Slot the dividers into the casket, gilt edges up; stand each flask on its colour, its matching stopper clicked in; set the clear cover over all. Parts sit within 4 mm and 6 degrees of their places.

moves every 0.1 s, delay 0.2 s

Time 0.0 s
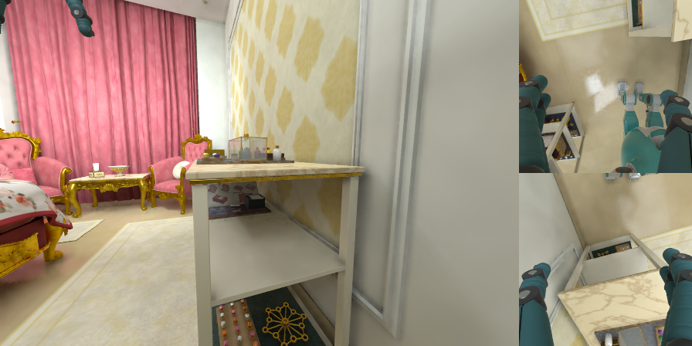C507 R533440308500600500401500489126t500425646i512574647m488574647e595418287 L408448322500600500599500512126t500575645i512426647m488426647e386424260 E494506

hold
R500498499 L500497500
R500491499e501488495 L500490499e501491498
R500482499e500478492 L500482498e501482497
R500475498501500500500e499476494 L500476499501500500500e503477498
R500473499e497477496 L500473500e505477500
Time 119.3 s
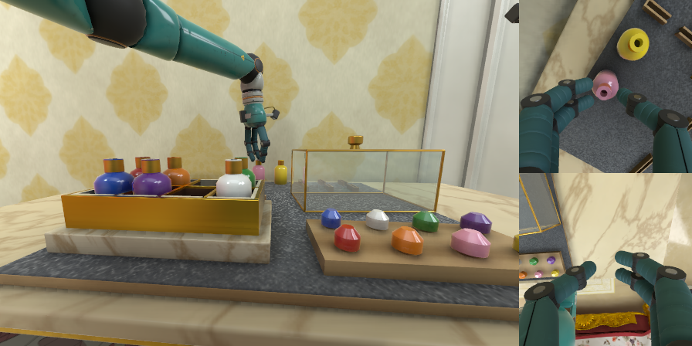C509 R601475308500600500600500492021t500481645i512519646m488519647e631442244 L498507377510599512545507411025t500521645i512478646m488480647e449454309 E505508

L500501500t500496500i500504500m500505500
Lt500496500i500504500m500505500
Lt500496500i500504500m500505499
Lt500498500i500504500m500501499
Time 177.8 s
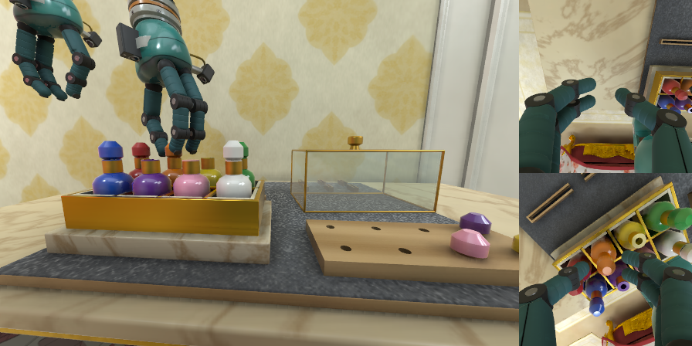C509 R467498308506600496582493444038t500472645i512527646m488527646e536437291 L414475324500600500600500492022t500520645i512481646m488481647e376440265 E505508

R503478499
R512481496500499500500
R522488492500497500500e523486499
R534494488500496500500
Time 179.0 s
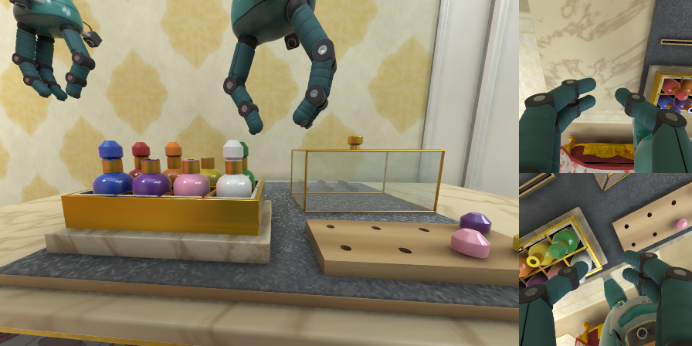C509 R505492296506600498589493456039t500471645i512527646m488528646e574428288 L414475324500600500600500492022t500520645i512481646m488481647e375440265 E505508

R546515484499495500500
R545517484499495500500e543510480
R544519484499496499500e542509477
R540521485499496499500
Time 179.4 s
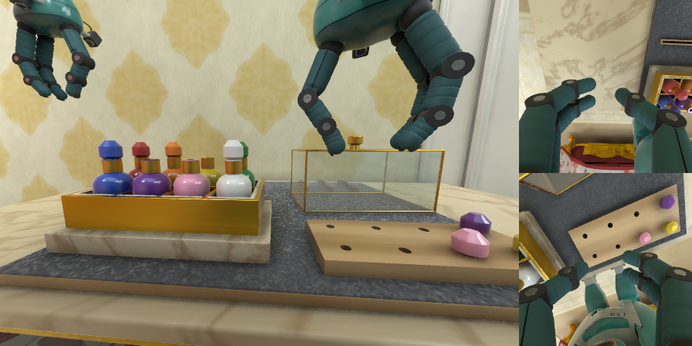C509 R526498289506600498592493462039t500471645i512527646m488528646e595432282 L414475324500600500600500492022t500520645i512481646m488481647e375440265 E505508

R532521488500496500500
R520518493500498500500
R509513497
R503507499
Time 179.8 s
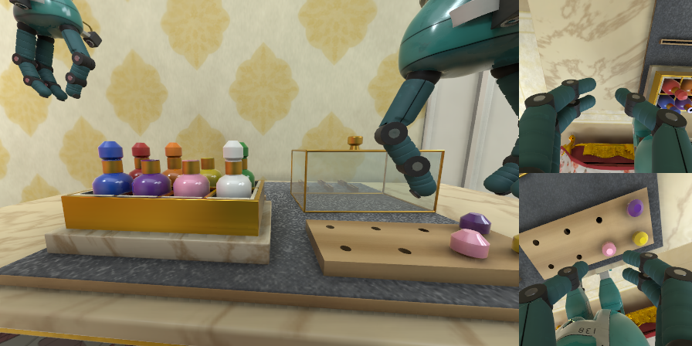C509 R542507283506600498594493467039t500471645i512527646m488528646e611437272 L414475324500600500600500492022t500520645i512481646m488481647e375440265 E505508

hold
R500500500
hold
R500501500t500504500i500496500m500496500
R499508502t500505500i500495500m500495500
R498516504
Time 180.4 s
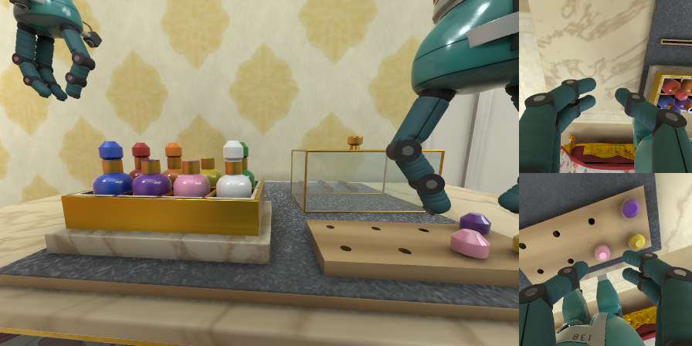C509 R544510283507600498594493467039t500471645i512527646m488528646e613439272 L414475324500600500600500492022t500520645i512481646m488481647e375440265 E505508

R499518503t500505500i500495500m500495500
R500515501t500505500i500495500m500495500
R500510500t500505500i500495500m500495500
R499505500t500505500i500495500m500495500
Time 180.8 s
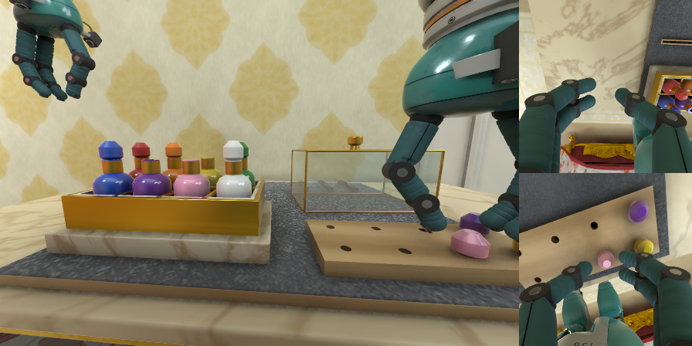C509 R543515284507600498594493467029t500476645i512522646m488523646e612442274 L414475324500600500600500492022t500520645i512481646m488481647e376440265 E505508

Rt500505500i500495500m500495500
R500501500t500505500i500495500m500495500
Rt500505500i500495500m500495500
Rt500506498i500495498m500495498
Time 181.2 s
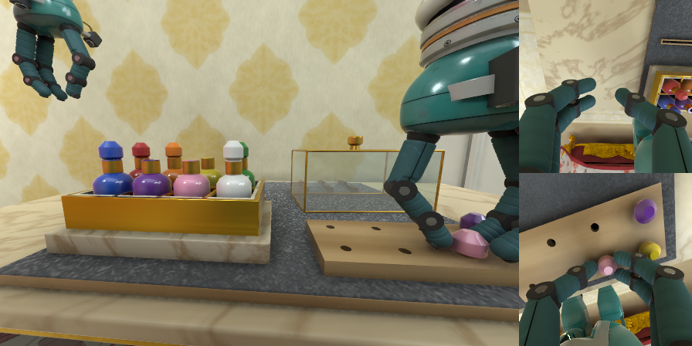C509 R543518284507600498594493467017t500483645i512517647m488517647e612444275 L414475324500600500600500492022t500520645i512481646m488481647e376440265 E505508

Rt500518491i500486494m500486494
R500499500t500529482i500477488m500477488
R500494500t500531481i500475488m500476488
R499488500i500474487m500475488
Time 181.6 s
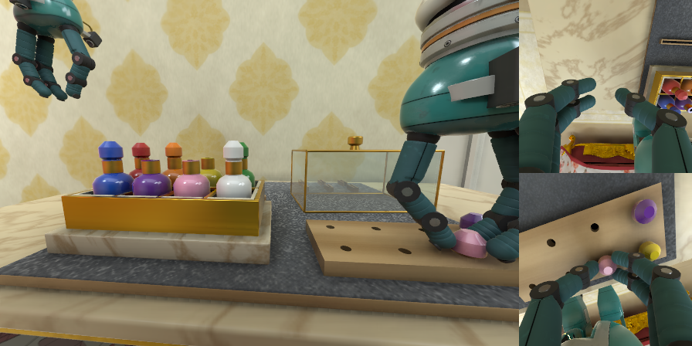C509 R543518284507600498594493467012t500485645i512515646m488515646e612444275 L414475324500600500600500492022t500520645i512481646m488481647e376440265 E505508

R492483502499499500500e493488501
R483478504499497500500
R471474506500496499500
R462472508500496499500
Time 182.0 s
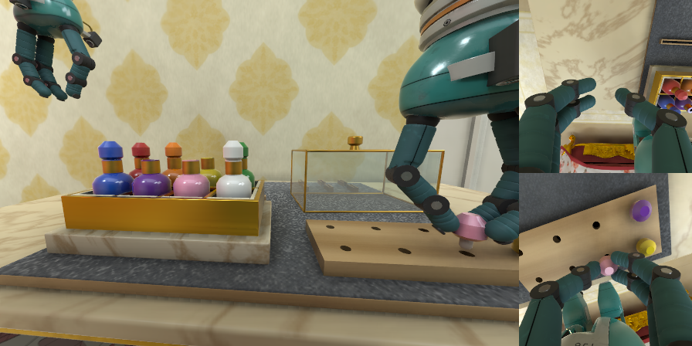C509 R542514284507600498594493468010t500487644i512514646m488514646e611441275 L414475324500600500600500492022t500520645i512481646m488481647e375440265 E505508

R456472509500495500500
R454473509500495500500e457483517
R453475509500495500500e455483514
R453477509500494500500e455486511
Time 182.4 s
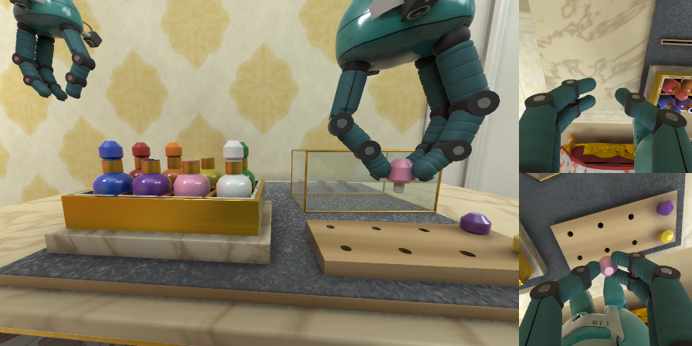C509 R526502287508600498596492474010t500487644i512514646m488514646e596434282 L414475324500600500600500492022t500520645i512481646m488481647e376440265 E505508

R451478509500494501500
R451480510501495501500
R450484510501494500500
R450488510500494500500
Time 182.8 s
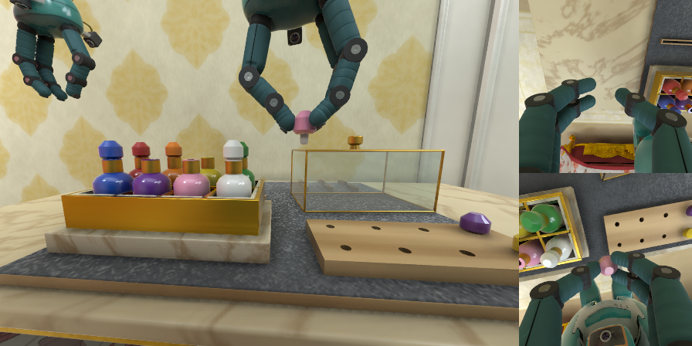C509 R505491291508600498598492483010t500487644i512514646m488514646e575428288 L414475324500600500600500492022t500520645i512481646m488481647e376440265 E505508

R457495508500495501500
R466503506501496501500e468502500
R480508504e480502500
R491510502
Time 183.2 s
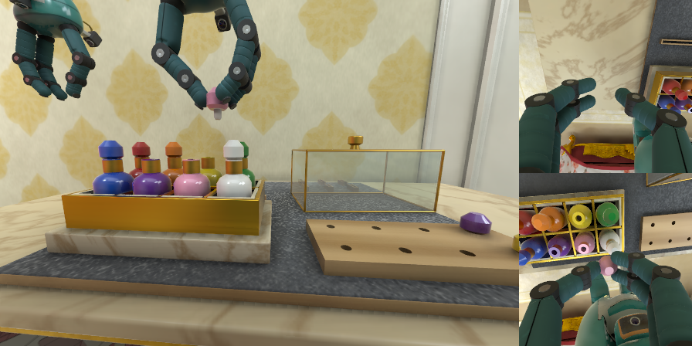C509 R484486294508600498599492491010t500487644i512514646m488514646e555428290 L414475324500600500600500492022t500520645i512481646m488481647e376440265 E505508

R497508501
hold
R501500500500499500500
hold
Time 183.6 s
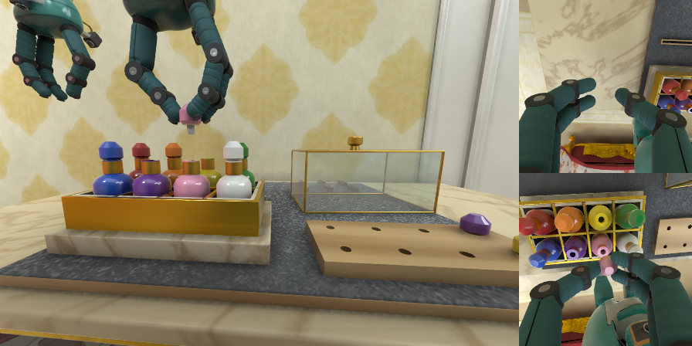C509 R478489295508600499599492493010t500487644i512514646m488514646e549429290 L414476324500600500600500492022t500520645i512481646m488481647e376440265 E505508

hold
R499511501
R498520501501500500500
R498518499
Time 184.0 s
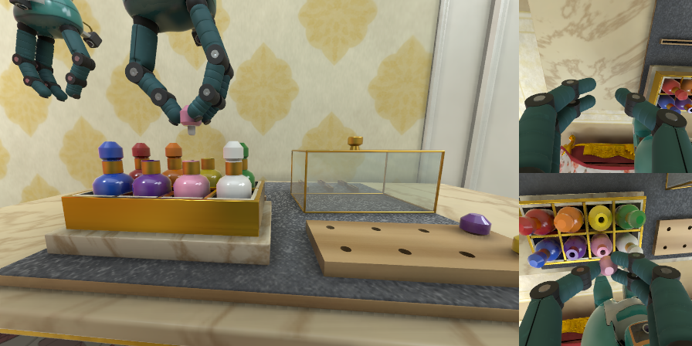C509 R478490295508600499599492494010t500487644i512514646m488514646e549429290 L414476324500600500600500492022t500520645i512481646m488481647e375440265 E505508

R500511498
R500507498
R500504499
R500502500
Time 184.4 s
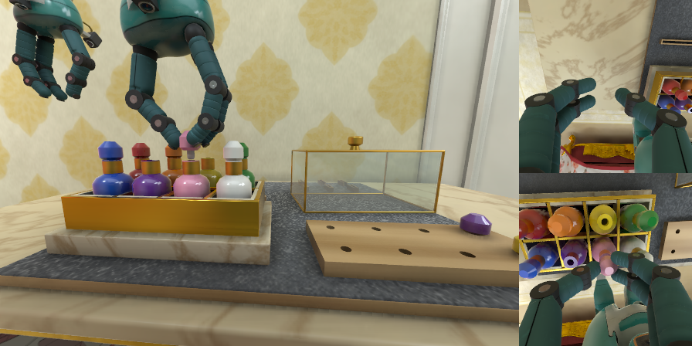C509 R477497295508600500599492494010t500487644i512514646m488514646e548432292 L414476324500600500600500492022t500520645i512481646m488481647e376440265 E505508

hold
hold
hold
R500505500
R500510500
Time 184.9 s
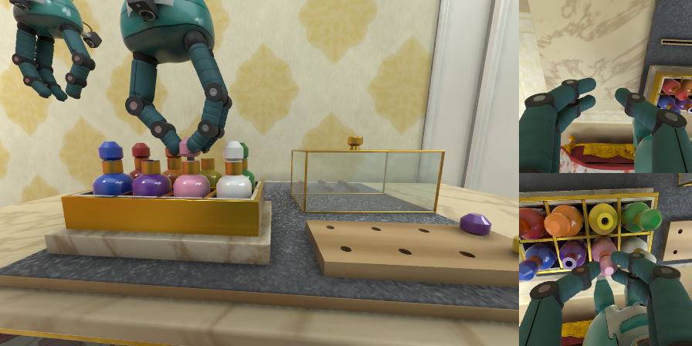C509 R477498295508600500599492494010t500487644i512514646m488514646e548433292 L414476324500600500600500492022t500520645i512481646m488481647e376440265 E505508

R500511500
R500512500
R501512500
hold
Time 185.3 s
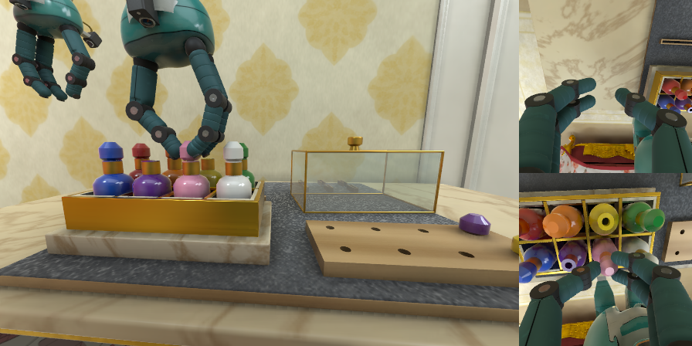C509 R477499295507600501600493493010t500487644i512514646m488514646e548434292 L414476324500600500600500492022t500520645i512481646m488481647e375440265 E505508

R501506500
R501500500
R500497500
R500495500
R500495500
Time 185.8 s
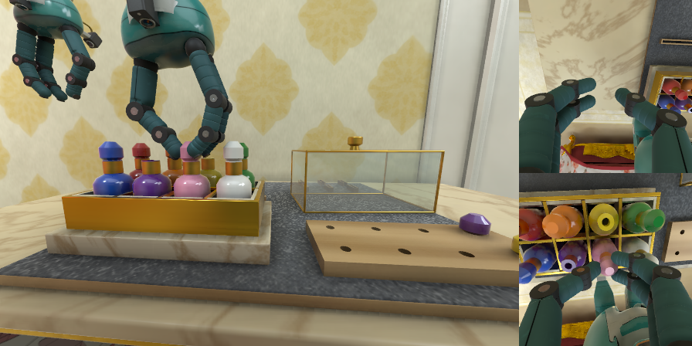C509 R477499295508600500599492493010t500487644i512514646m488514646e548434292 L414476324500600500600500492022t500520645i512481646m488481647e375441265 E505508

R500497500
hold
hold
R500503500t500523488i500480492m500481492
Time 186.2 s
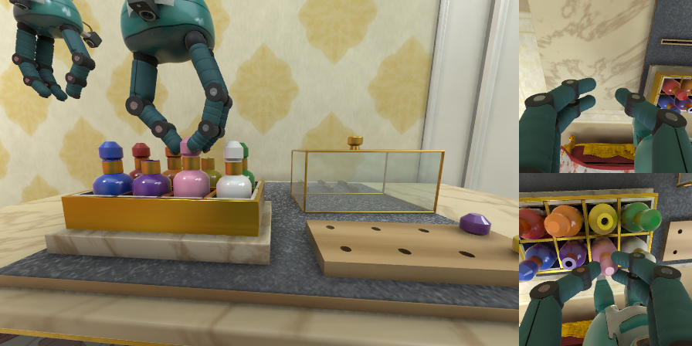C509 R477498295508600500599492494010t500487644i512515646m488514646e548433292 L414476324500600500600500492022t500520645i512481646m488481647e375440265 E505508

R501505500t500508497i500493498m500493498
Rt500499500i500501500m500501500
Rt500498500i500502500m500502500
Rt500498500i500503500m500503500
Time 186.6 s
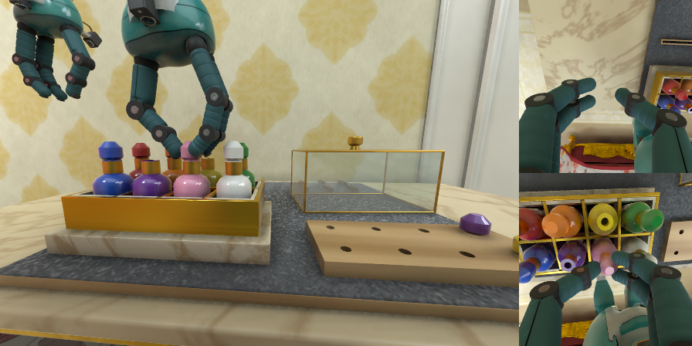C509 R477499295508600500600492494012t500486644i512515647m488515646e548434292 L414476324500600500600500492022t500520645i512481646m488481647e376440265 E505508

Rt500497500i500503500m500504500
R500500501t500488501i500511500m500512500
R500499501t500487501
R500494500t500491501i500507500m500507500
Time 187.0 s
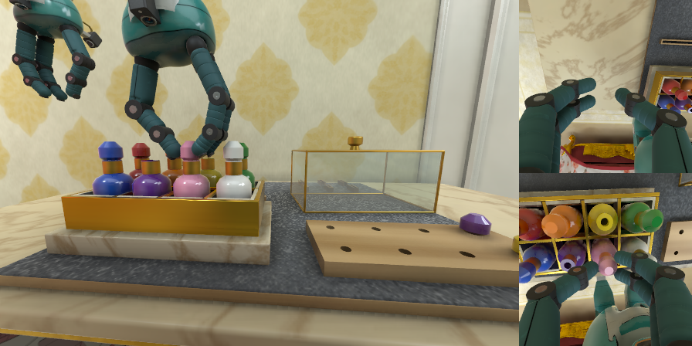C509 R477499295508600500599492494019t500482645i512519647m488519646e548434292 L414476324500600500600500492022t500520645i512481646m488481647e376440265 E505508

R500488499
R500482500
R502479500e502488494
R510482499500502500500e510489495
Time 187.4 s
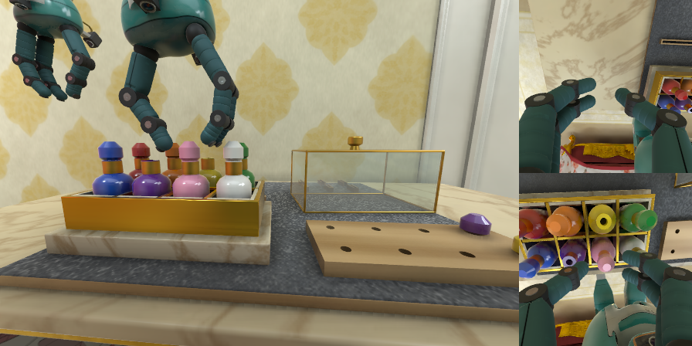C509 R478495295508600500599492494039t500472646i512527647m488527647e548433292 L414476324500600500600500492022t500520645i512481646m488481647e375440265 E505508

R521488499500504500500e520492497
R534495499499507500500e533494498
R544500499500509500500
R549505498500509500500
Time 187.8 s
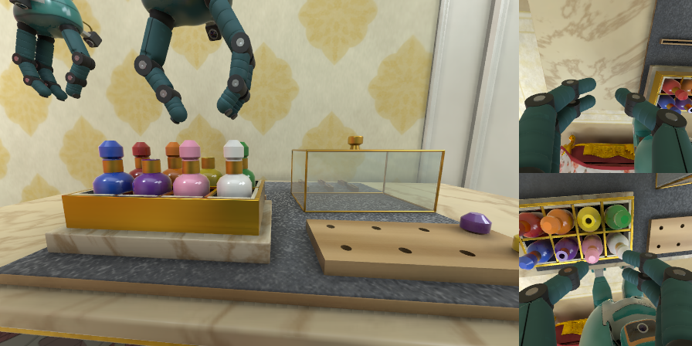C509 R484488295508600500599493489039t500472646i512527647m488527647e553428290 L414475324500600500600500492022t500520645i512481646m488481647e376440265 E505508

R550508497499509499500
R550509497499510499500
R549511498499510500500
R549512498500509500500e546506484
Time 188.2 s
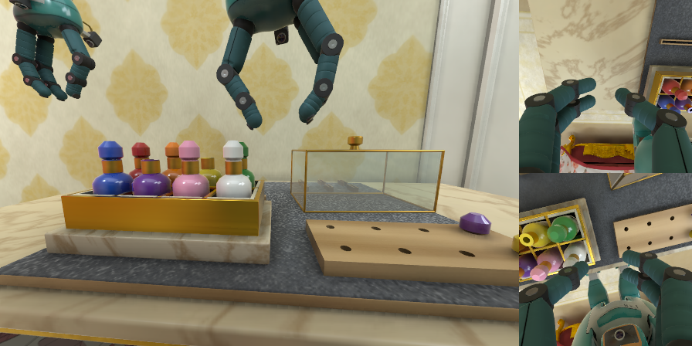C509 R506490294507600499597492475039t500472646i512527647m488527647e574428288 L414475324500600500600500492022t500520645i512481646m488481647e375440265 E505508

R548513498500509499500e544506481
R547514497499509499500e542509480
R547515497499509500500e543512477
R547517498500509500500e539513475
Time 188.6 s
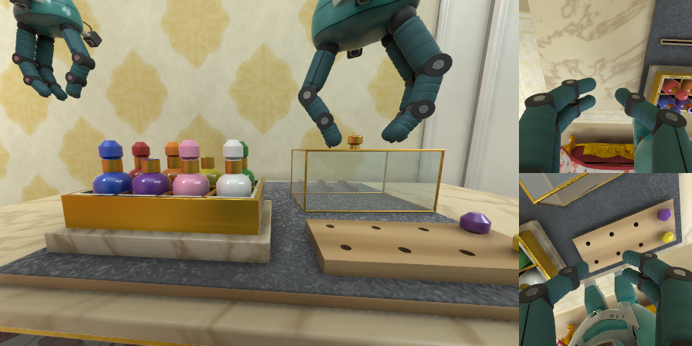C509 R527496294507600498592493461039t500472646i512527647m488527646e595431282 L414475324500600500600500492022t500520645i512481646m488481647e376440265 E505508

R546518498500509499500
R541519498500508499500
R534518498500507500500
R522515498
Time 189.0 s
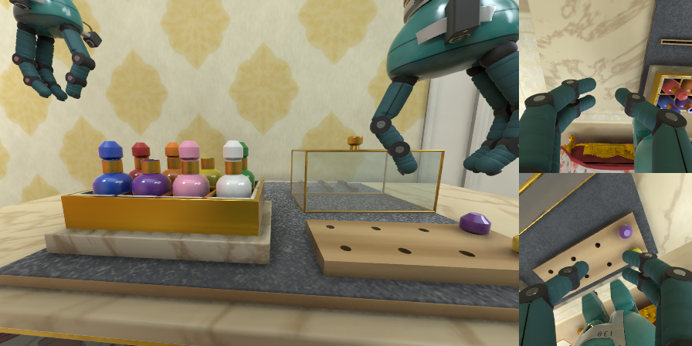C509 R548504294507600496586492449039t500472646i512527647m488527647e613437271 L414475324500600500600500492022t500520645i512481646m488481647e375440265 E505508

R511511499500502500500
R504506500
hold
hold
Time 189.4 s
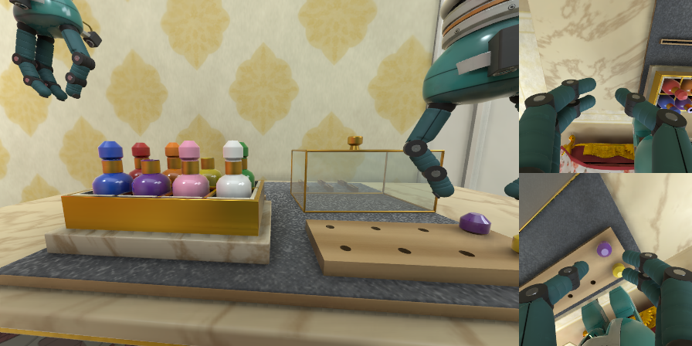C509 R557510293506600496583493444039t500472646i512527647m488527647e621442263 L414475324500600500600500492022t500520645i512481646m488481647e375440265 E505508

R501509503t500505500i500495500m500496500
R502517506499500499500m500495500
R502518504t500505500i500495500
R500515502t500505500i500495500m500495500
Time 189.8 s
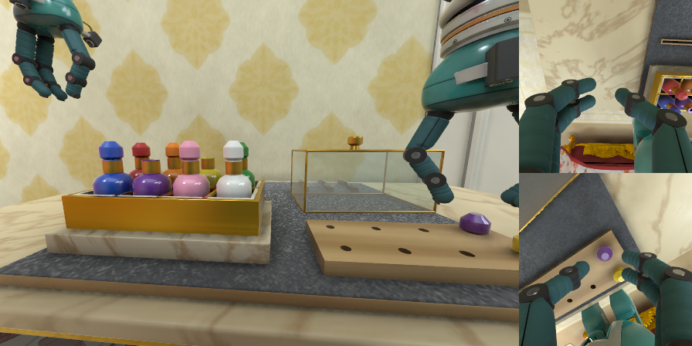C509 R557513294507600496583492444035t500474646i512525647m488526646e621443264 L414475324500600500600500492022t500520645i512481646m488481647e376440265 E505508

R500511500t500505500i500495500m500495500
R500506500t500505500i500495500m500495500
Rt500505500i500495500m500495500
Rt500505500i500495500m500495500
